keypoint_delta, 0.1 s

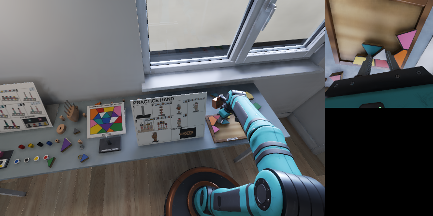R 403 860 515, 0 100 0, -86 0 -51, 40. Camera 898, 1 82 58, 100 -1 0

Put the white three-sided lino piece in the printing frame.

R501502501496500499504500503
